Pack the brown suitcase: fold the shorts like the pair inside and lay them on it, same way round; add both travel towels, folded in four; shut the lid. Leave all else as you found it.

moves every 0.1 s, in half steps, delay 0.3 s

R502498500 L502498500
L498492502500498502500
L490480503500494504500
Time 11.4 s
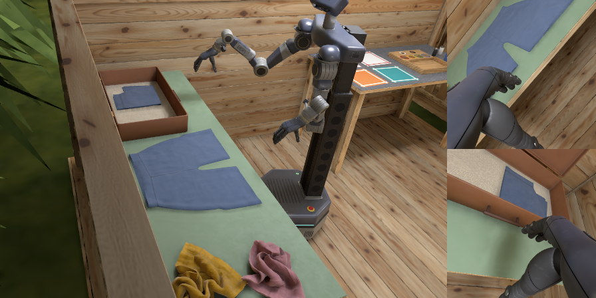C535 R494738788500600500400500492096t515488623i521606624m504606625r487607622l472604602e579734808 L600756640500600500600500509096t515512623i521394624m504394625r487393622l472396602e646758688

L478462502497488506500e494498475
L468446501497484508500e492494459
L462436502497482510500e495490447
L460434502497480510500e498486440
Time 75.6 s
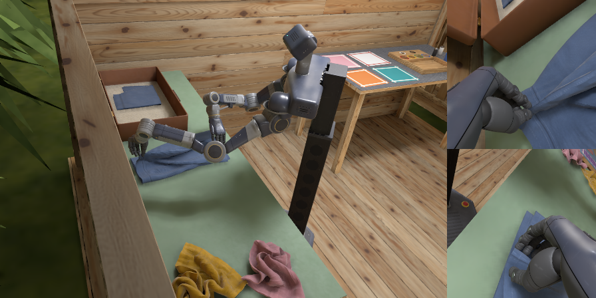C535 R519787669500600500539500408026t515526624i521568626m504568625r487568621l472570609e564758735 L428771614500600499549499413000t516460624i522448626m504453625r487453621l472451610e512735577

Ri500493499m500495500r500496500l501494500
Rt500504500i500493499m500495500r500496500l501494500
Rm500495500r500496500l500494500
Rt500504500i500496500m500495500r500495500l500494500
Rt500504500i500496500m500495500r500495500l500494500
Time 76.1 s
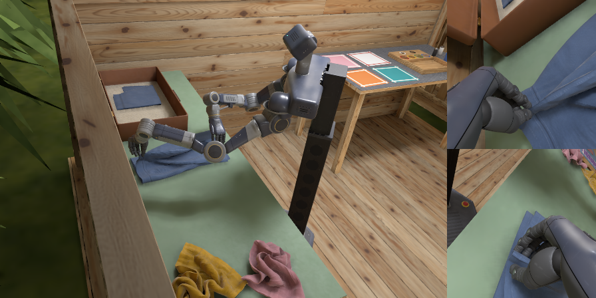C535 R519787669500600500539500408016t515531624i521561625m504562625r487564621l472564610e564758735 L428771614500600499549499413000t516460624i522448626m504453625r487453621l472451610e512735577

Rt500504500i500496500m500495500r500495500l500494500
Rt500505500i500495500m500495500r500495500l500494500
Rt500505500i500495500m500494500r500495500l500494500
Rt500505500i500494500m500494500r500495500
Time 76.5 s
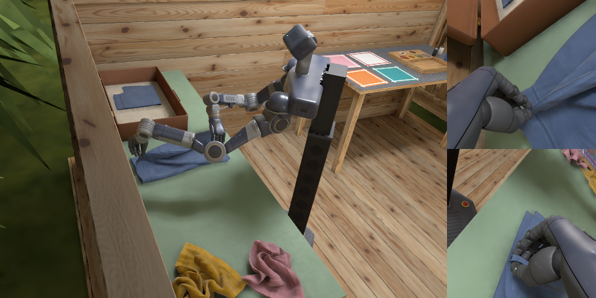C535 R519787669500600500539500408006t515535624i521556625m504556626r487558621l472556610e564758735 L428771614500600499549499413000t516460624i522448626m504453625r487453621l472451610e512735577

Rt500506499i500494498m500493499r500495500
Rt500508499r500495500
Rt501512497i499493498m501495498
Rt504531487i498485493m502491495
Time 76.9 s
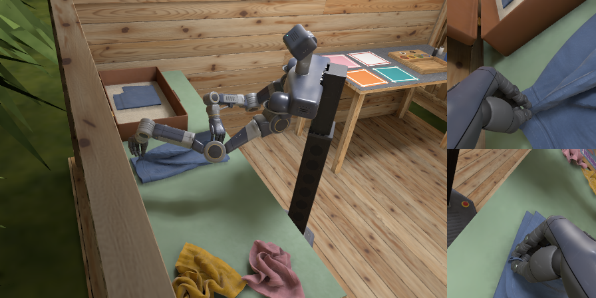C535 R519787669500600500539500408000t515537625i522552626m503551627r487552622l472550610e564758735 L428771614500600499549499413000t516460624i522448626m504453625r487453621l472451610e512735577

Rt507546474i496476488m502486492
Rt508549469i497472484m501484490
hold
Rt508547470i496473485
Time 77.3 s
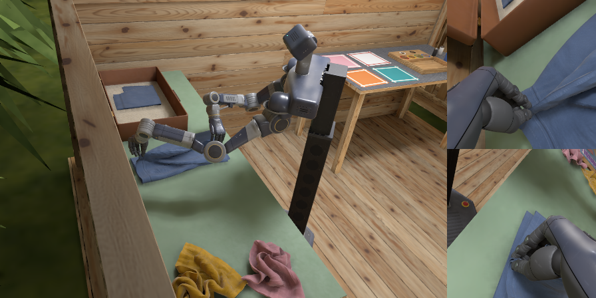C535 R519787669500600500539500408000t514538625i520550626m505550627r487548622l472549610e564758735 L428771614500600499549499413000t516460624i522448626m504453625r487453621l472451610e512735577

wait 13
R500494502
R500488500
R500480498
R502474498
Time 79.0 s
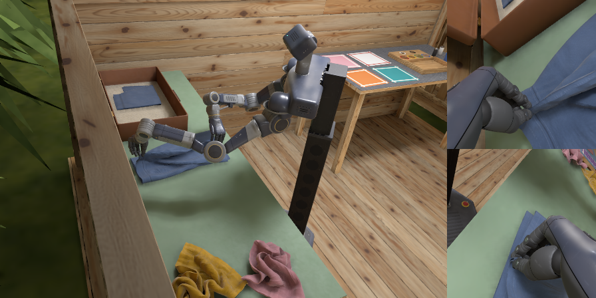C535 R519787669500600500539500408000t514540625i522550626m504550627r487548622l472549610e564758735 L428771614500600499549499413000t516460624i522448626m504453625r487453621l472451610e512735577

R502470496
R500470496
R500472496498502498500
R502472496496502498500
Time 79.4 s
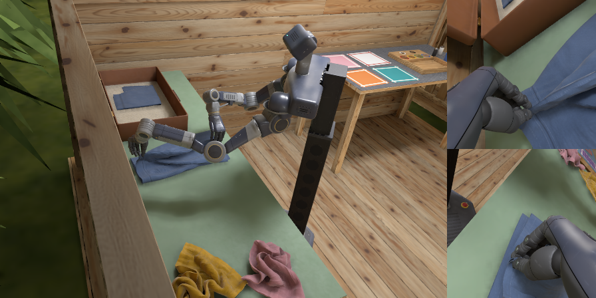C535 R519782669500600500539500408000t514540625i522550625m504550627r487547622l472549610e562756735 L428771614500600499549499413000t516460624i522448626m504453625r487453621l472451610e512735577

R503472494496502500500
R503474492496502500500
R505474490496502498500
R505474488496502498500
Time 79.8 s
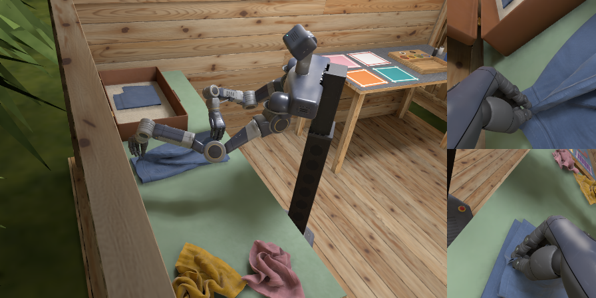C535 R518776667501600498538498408000t514540625i522550625m504550627r487547622l472549610e560754734 L428771614500600499549499413000t516460624i522448626m504453625r487453621l472451610e512735577

R505474486496502500500
R505474486496502500500
R505480490496502498500
R505486494
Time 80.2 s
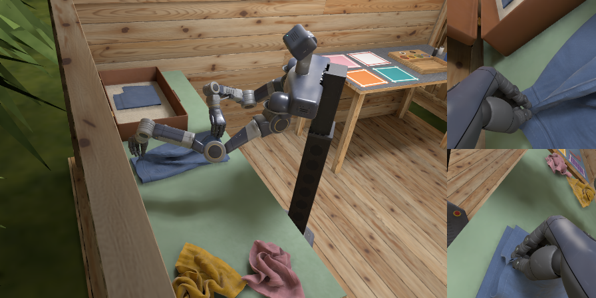C535 R519769664502600495536495407000t514540625i522550625m504550627r487547622l472549610e558753733 L428771614500600499549499413000t516460624i522448626m504453625r487453621l472451610e512735577

hold
hold
R504500500
hold
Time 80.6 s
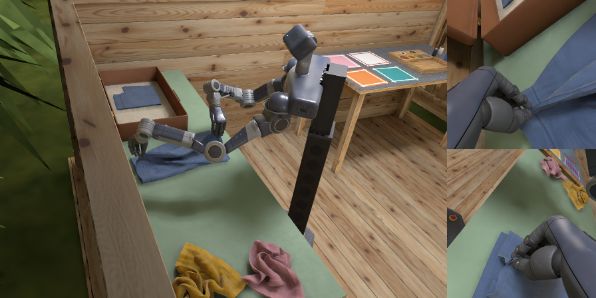C535 R519766663503600494536493407000t514540625i522550625m504550627r487547622l472549610e557752733 L428771614500600499549499413000t516460624i522448626m504453625r487453621l472451610e512735577

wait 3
R502490496498502500500 L504492498
R505482492 L507486495
R508470485498502500500e488486501 L507480489
R510462481496502500500 L508476485
R510458479494504499500 L510474483502498500500
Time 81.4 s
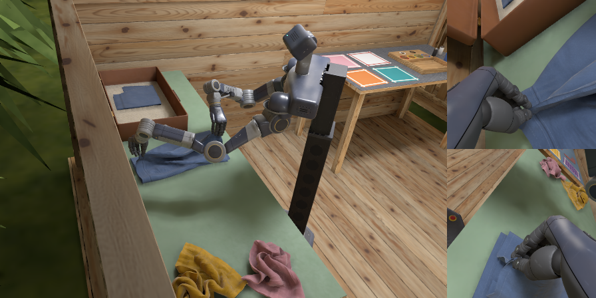C535 R519766662503600493535492407000t514540625i522550625m504550627r487547622l472549610e557752732 L428771614500600499549499413000t516460624i522448626m504453625r487453621l472451610e512735577

R510458477494504497500 L512474485
R510458479496504498500 L510476485
R510458479496504498500 L510476485
R510458479494504497500 L510476485500498500500
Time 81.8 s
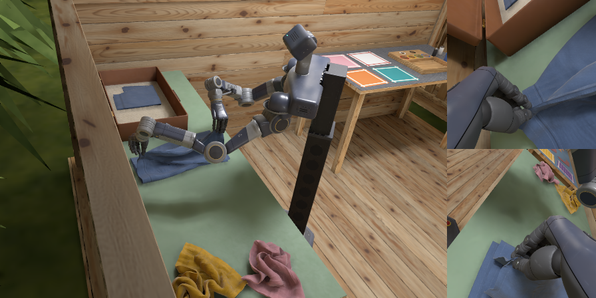C535 R521758658504599490533490406000t514540625i522550625m504550627r487547622l472549610e554749732 L429766611500600500549500413000t516460624i522448626m504453625r487453621l472451610e512735575

R510458479 L510476485
R510458479496502500500 L510476483
R510458479494504497500 L510476485500498500500
R510460479494504497500 L510478485
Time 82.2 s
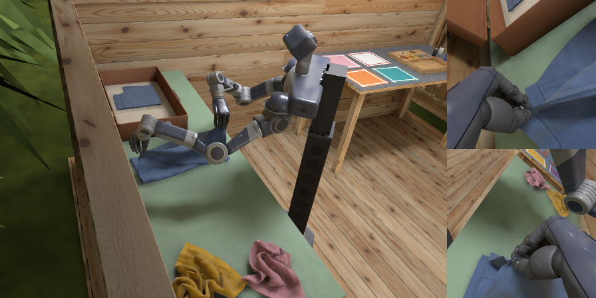C535 R522749653505599487530486406000t514541625i522550625m504550627r487547622l472549610e550746729 L431762607500600500550500413000t516460624i522448626m504453625r487453621l472451610e513734572

R510458479496504500500 L512478485
R512458479496504498500e483474492 L512478485500498500500
R512458479 L512480485
R510458481496502498500 L510480485
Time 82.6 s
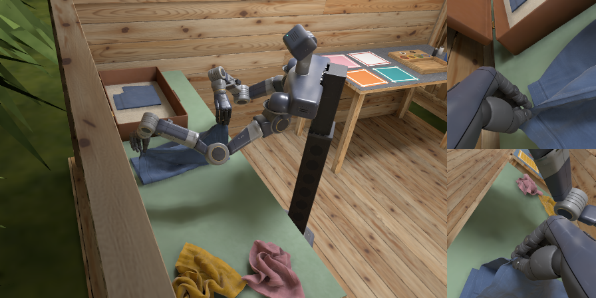C535 R524740647507598484528482406000t514541625i522550625m504550627r487547622l472549610e547742726 L432757603500600500551500414000t516460624i522448626m504453625r487453621l472451610e514732570

R510458481496504498500 L510478485500498500500
R510458481496504500500 L512480485
R512458479496504500500 L512480485
R512458479496504498500 L510480485500498500500
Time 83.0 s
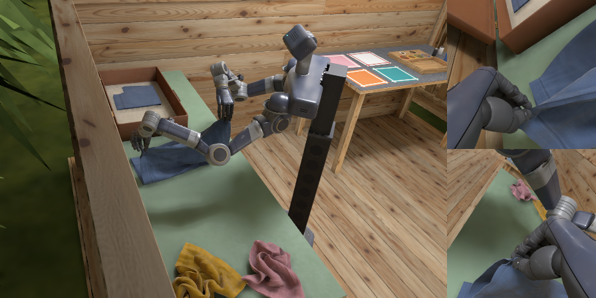C535 R526730642508598481525479405000t514541625i522550625m504550627r487547622l472549610e542736723 L434752599500600501552500415000t516460624i522448626m504453625r487453621l472451610e515731567

R512460481 L510482485
R510468485498502500500 L509486489
R507478491498502500500 L507490495
R504488496 L506492499498498500500
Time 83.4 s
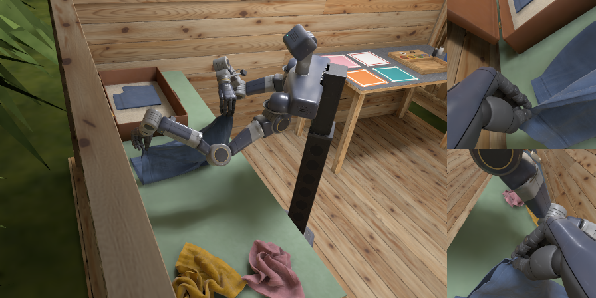C535 R528721637509597478522477405000t514541625i522550625m504550627r487547622l472549610e539730719 L436748596500600501553501415000t516460624i522448626m504453625r487453621l472451610e516730565

L504496500
hold
hold
hold
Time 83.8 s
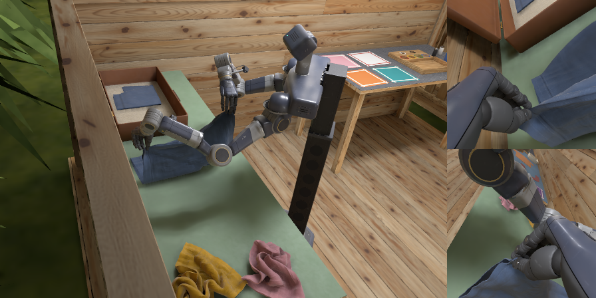C535 R529717635509597478521476405000t514541625i522550625m504550627r487547622l472549610e538729718 L437747594500600500554500416000t516460624i522448626m504453625r487453621l472451610e516730564

hold
hold
hold
hold
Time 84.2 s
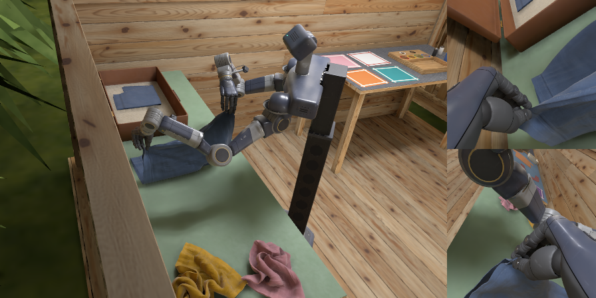C535 R529717635509597477521476405000t514541625i522550625m504550627r487547622l472549610e538729718 L437747594500600500554500416000t516460624i522448626m504453625r487453621l472451610e516730564

hold
hold
hold
hold
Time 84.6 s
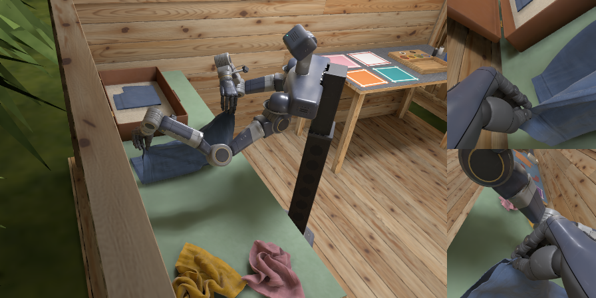C535 R529717635509597477521476405000t514541625i522550625m504550627r487547622l472549610e538729718 L437747594500600500554500416000t516460624i522448626m504453625r487453621l472451610e516730564

hold
hold
hold
hold
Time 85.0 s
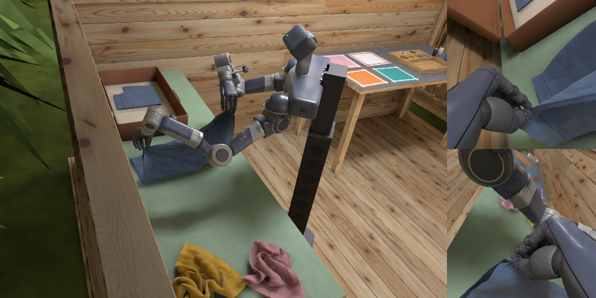C535 R529717635509597477521476405000t514541625i522550625m504550627r487547622l472549610e538729718 L437747594500600500554500416000t516460624i522448626m504453625r487453621l472451610e516730564

hold
hold
hold
hold
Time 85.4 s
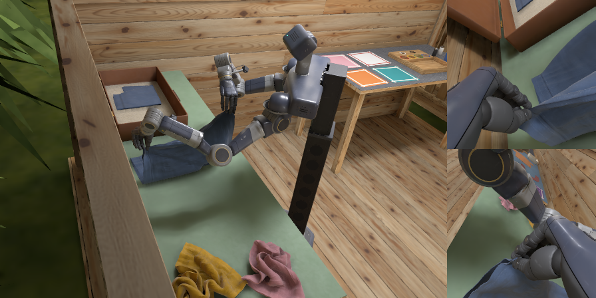C535 R529717635509597477521476405000t514541625i522550625m504550627r487547622l472549610e538729718 L437747594500600500554500416000t516460624i522448626m504453625r487453621l472451610e516730564

hold
hold
hold
hold
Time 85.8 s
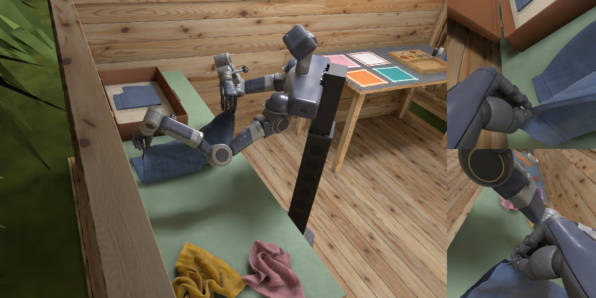C535 R529717635509597477521476405000t514541625i522550625m504550627r487547622l472549610e538729718 L437747594500600500554500416000t516460624i522448626m504453625r487453621l472451610e516730564

hold
R503506506 L502498504
R501514512 L501498506
R498522520498500498500 L499500510
